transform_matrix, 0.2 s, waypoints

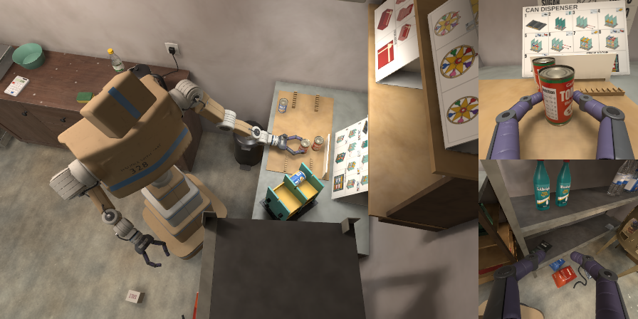R 334 -251 893, 85 11 -52, 17 -98 6, 40, tips 0 -29 146, 0 28 147. L 412 684 872, 80 58 -16, 59 -81 0, 45, tips 0 30 145, 0 -31 146. Base. Camera 719 -104 2306, -32 30 -90, 71 71 -1
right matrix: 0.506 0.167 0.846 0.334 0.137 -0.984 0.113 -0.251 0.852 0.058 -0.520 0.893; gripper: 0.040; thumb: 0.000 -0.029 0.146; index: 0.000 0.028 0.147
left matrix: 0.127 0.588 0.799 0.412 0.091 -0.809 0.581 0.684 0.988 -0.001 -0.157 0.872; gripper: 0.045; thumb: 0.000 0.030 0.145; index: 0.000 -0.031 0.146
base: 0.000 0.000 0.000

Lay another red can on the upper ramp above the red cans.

right matrix: 0.505 0.167 0.846 0.334 0.136 -0.984 0.113 -0.250 0.852 0.058 -0.520 0.893; gripper: 0.039; thumb: 0.000 -0.028 0.145; index: 0.000 0.028 0.146
left matrix: 0.130 0.583 0.802 0.412 0.081 -0.813 0.577 0.684 0.988 -0.011 -0.153 0.874; gripper: 0.031; thumb: 0.000 -0.001 0.133; index: 0.000 0.014 0.125
base: 0.000 0.000 -0.001
